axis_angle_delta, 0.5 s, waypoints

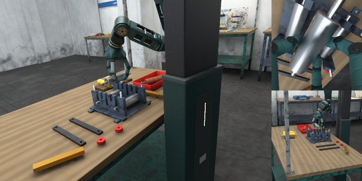R 200 137 147, 0 -1 -100, -99 -14 0, 42, tips 0 -37 153, 22 13 153, -22 13 153. Base. Camera -544 595 411, 75 -56 -36, -62 -78 -9

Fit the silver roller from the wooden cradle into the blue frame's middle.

position: -1.5 1.0 -2.3; rotation: 0.08 -0.03 1.00 3.2; gripper: 2.7; thumb: 0.0 3.3 -1.4; index: -1.2 -0.8 -0.6; middle: 1.3 -0.8 -0.6
base: 0.0 0.0 0.0
